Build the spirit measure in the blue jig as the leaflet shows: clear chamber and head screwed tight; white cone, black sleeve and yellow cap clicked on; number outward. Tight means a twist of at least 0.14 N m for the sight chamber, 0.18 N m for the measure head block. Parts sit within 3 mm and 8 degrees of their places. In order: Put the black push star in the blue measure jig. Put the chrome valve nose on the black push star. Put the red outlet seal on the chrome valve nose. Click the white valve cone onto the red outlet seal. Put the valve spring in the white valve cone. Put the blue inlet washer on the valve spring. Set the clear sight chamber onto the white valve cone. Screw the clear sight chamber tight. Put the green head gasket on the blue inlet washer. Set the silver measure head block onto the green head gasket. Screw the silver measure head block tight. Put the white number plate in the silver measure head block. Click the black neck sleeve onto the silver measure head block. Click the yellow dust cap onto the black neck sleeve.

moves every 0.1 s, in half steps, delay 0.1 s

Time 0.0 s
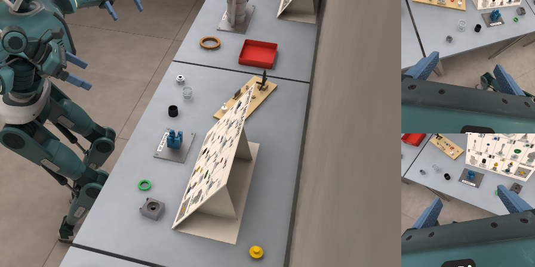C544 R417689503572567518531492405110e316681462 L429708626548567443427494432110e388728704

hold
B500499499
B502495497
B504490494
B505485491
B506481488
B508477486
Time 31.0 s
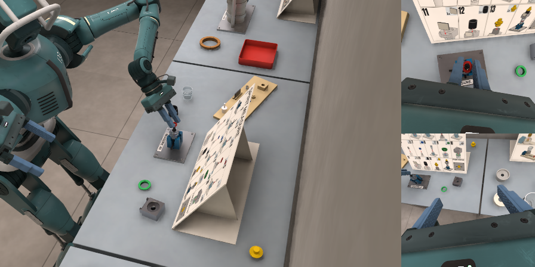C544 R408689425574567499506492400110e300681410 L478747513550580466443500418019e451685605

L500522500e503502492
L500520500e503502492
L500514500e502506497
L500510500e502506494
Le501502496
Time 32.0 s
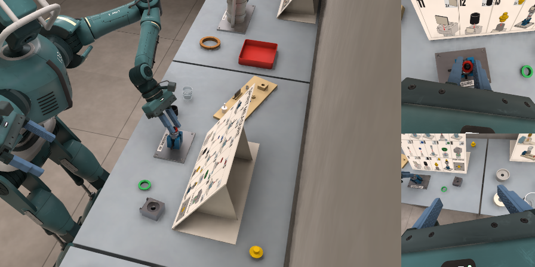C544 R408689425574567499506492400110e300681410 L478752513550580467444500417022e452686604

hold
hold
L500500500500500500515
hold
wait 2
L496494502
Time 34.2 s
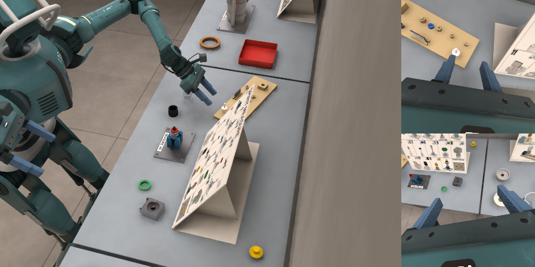C544 R408689425574567499506492400110e300681410 L512752555568571481473500404050e438693627

L523510522498494496500
L508504509
hold
hold
L506506499500500500472
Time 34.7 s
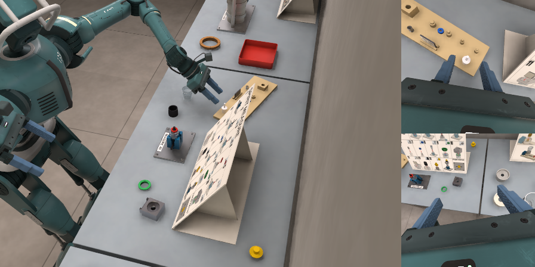C544 R408689425574567499506492400110e300681410 L516753557570570482475500403050e437694627

L511512498
L521522495500500503500
L525528493
L524530495
L517528497
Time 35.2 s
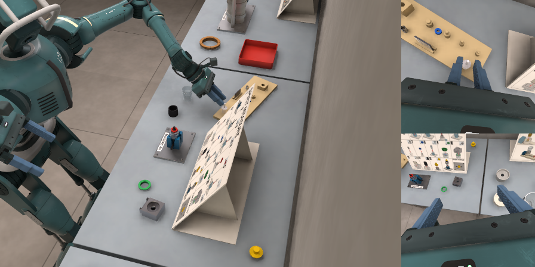C544 R408689425574567499506492400110e300681410 L521759556569571482475500403022e441696623

L508518499
L501510498
L500504500
L500502500502500501500
hold
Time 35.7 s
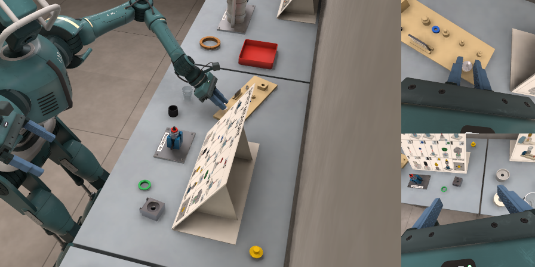C544 R408689425574567499506492400110e300681410 L522762556569570483475500403022e442697622

L500500500500500500478
hold
hold
hold
hold
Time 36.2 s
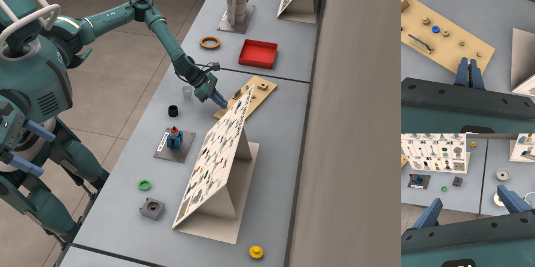C544 R408689425574567499506492400110e300681410 L522762556569571483475500403004e442697622

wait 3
L500490500e500490500
L495480496500502500500e496482502
L479470487500508503500
L462466474502512504500
L444464461500518503500
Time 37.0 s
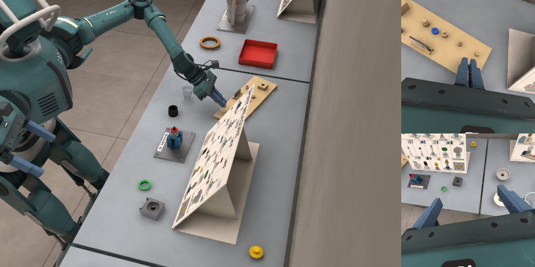C544 R408689425574567499506492400110e300681410 L520759555568571481473500404004e441694623

L429470451500524503500
L421472445502528504500
L420472444502528501500e491484508
L420472446500528500500e493482502
L419470445499528502500
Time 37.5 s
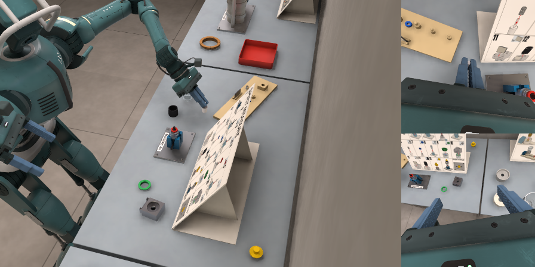C544 R408689425574567499506492400110e300681410 L501750542560573468452501412004e438691626

L420472444499528502500
L421470445498528499500
L422472448497528498500
L427474451497526498500
L446480463498518499500e507484490
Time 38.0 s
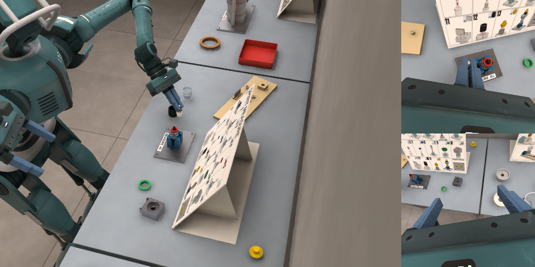C544 R408689425574567499506492400110e300681410 L479741527550572452431500427004e437687626

L466488475498512499500e505486494
L482494487
hold
hold
hold
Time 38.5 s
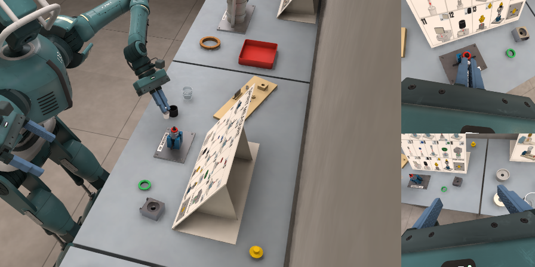C544 R408689425574567499506492400110e300681410 L470738521546571447424500435004e439685624

hold
L505502496
L510502490
L517500480
L522500474
L523504472
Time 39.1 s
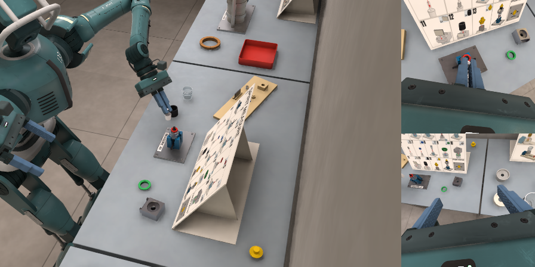C544 R408689425574567499506492400110e300681410 L473738518546571447424500435004e442684620

L521508475
L513512485
L506516492
L502520497
L501520498
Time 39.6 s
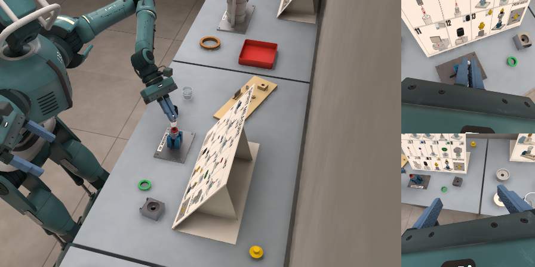C544 R408689425574567499506492400110e300681410 L477741514546571447424500435004e445685616

L500516500
L500510500
L500504500
hold
hold
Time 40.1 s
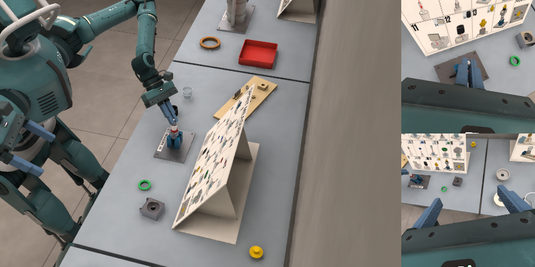C544 R408689425574567499506492400110e300681410 L477744513546571446424500435004e446688616

L500512500e501496498
L499520502e502504497
L499528502
L500534500
hold
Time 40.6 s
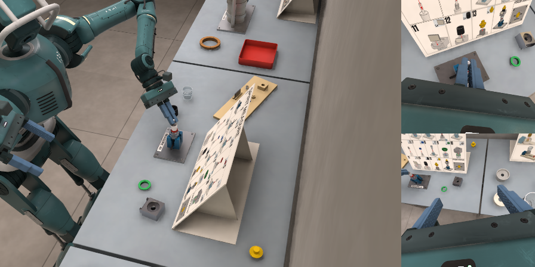C544 R408689425574567499506492400110e300681410 L477745513548569445424501435004e446688616

hold
L499522502
L499512502
L499504502
L499496502
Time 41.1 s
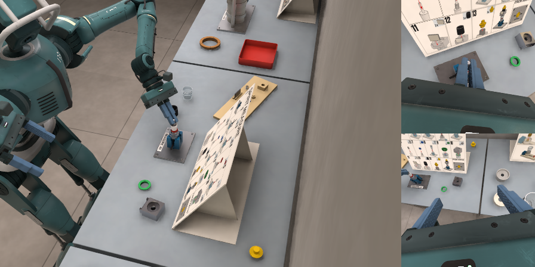C544 R408689425574567499506492400110e300681410 L477745513547570446424500435004e446688616

L500492500
L500488500
hold
hold
hold
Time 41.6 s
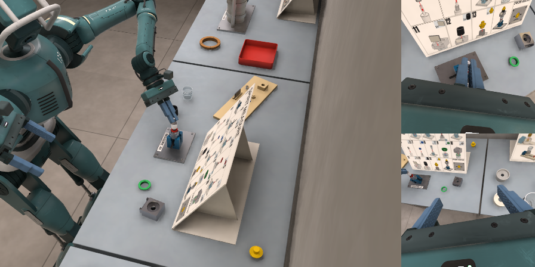C544 R408689425574567499506492400110e300681410 L477743513546570446424500435004e446687616

L499504502
L499508502
L499512502
L499510502502500501518
hold
hold
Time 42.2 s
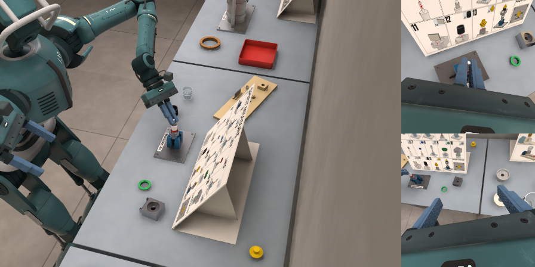C544 R408689425574567499506492400110e300681410 L477745514546571446424500435011e446688616

hold
hold
L500492500e498488499
L499480502
L496464505
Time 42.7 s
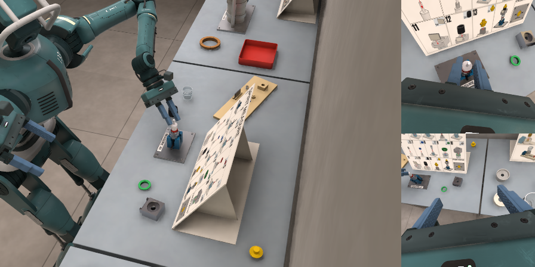C544 R408689425574567499506492400110e300681410 L477744514546571447424500435022e446687616

L499454512500498500500
L514464528502492504500
L531482542504484505528
L549502558504476508500e482496521
L561520572506470509500e484502518
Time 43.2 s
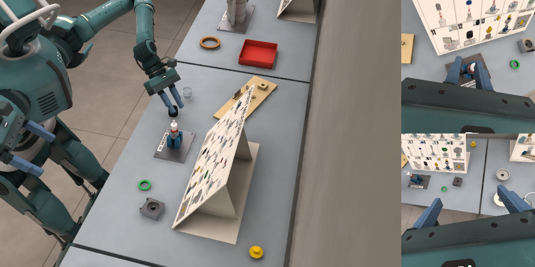C544 R408689425574567499506492400110e300681410 L483736523549574454432499427036e441683621

L566526578506468509500e486510519
L566528578504466508500e489516519
L566528578504466505500e493512510
L566526578505466504500
L566524578504466501500
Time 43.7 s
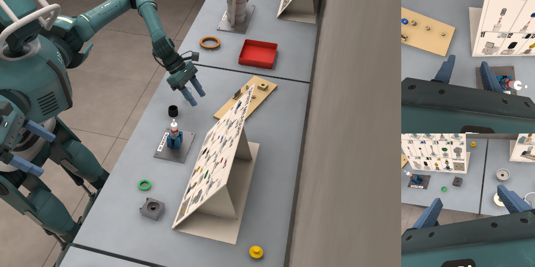C544 R408689425574567499506492400110e300681410 L501744544555579473458498409050e438686625

L565526577504466501500
L565526577503464500500
L566524578501464498500e505506496
L566524578501466496500e508504493
L565524577502466494500
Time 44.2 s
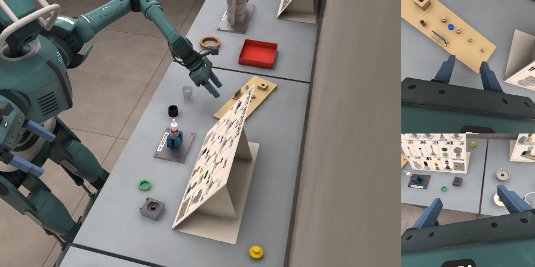C544 R408689425574567499506492400110e300681410 L519750566561579494490500400050e439689625

L565524577502466494500
L565522577502466491500
L562522575500468490500
L556520566500472490500e515510483
L543514549500480490500
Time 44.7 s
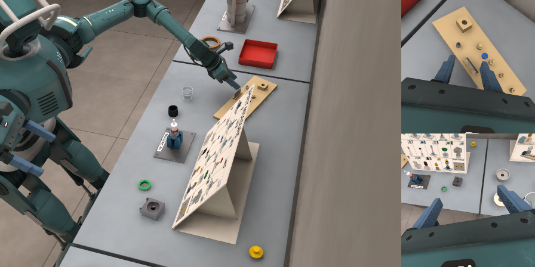C544 R408689425574567499506492400110e300681410 L535756585565575513518501402050e442692622

L528508530500486493500
L513504517
hold
hold
hold
L504506501500500500475
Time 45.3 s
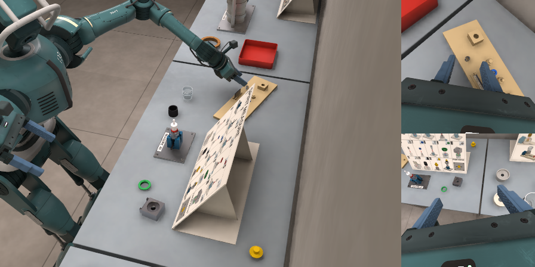C544 R408689425574567499506492400110e300681410 L540758591567572519527500404050e444694620

L513512502
L521522505
L527528507
L524530508
L518526503
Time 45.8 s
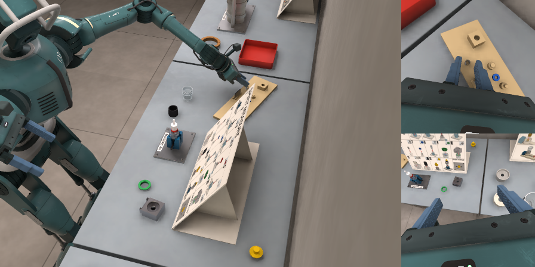C544 R408689425574567499506492400110e300681410 L545763592567572519527500404025e447697616

L509518502
L504510501
hold
L500502500
L500500500500500500484
